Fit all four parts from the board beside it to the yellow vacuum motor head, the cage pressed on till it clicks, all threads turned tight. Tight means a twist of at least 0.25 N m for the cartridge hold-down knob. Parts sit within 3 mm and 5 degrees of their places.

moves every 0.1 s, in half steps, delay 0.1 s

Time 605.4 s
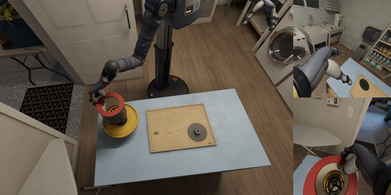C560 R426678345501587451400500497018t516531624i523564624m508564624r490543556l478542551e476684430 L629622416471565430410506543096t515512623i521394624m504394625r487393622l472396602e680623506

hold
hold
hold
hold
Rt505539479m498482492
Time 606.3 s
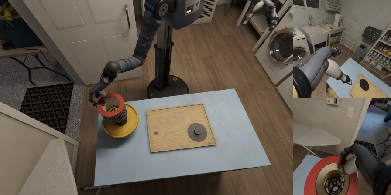C560 R426679345501587451400500497018t516531624i523564624m507564624r490543556l478542551e477685431 L629622416471565430410506543096t515512623i521394624m504394625r487393622l472396602e680623506

R502518508502500492500
R502524505501500494500
R501528503
R500530500
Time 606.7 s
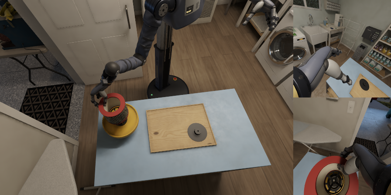C560 R427684347506587451400505497018t515531624i523564624m507564624r490543556l478542551e478685432 L629622416471565430410506543096t515512623i521394624m504394625r487393622l472396602e680623506

R500538500
R501546503e509508521
R501552503e510508524
R502556501e513510518
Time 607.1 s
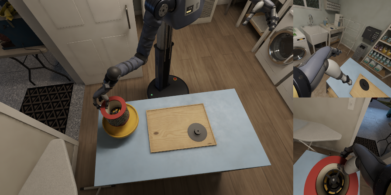C560 R427693347506587451400505497018t516531624i523564624m507564624r490543556l478542551e480687435 L629622416471565430410506543096t515512623i521394624m504394625r487393622l472396602e680623506

R500556500
R499552502
R501540503
R501532503
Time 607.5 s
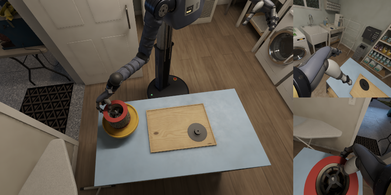C560 R427705347506587451400505497018t516531624i523564624m507564624r490543556l478542551e483689439 L629622416471565430410506543096t515512623i521394624m504394625r487393622l472396602e680623506

R500522500
R502516501
R502508501
R501506503501500498500
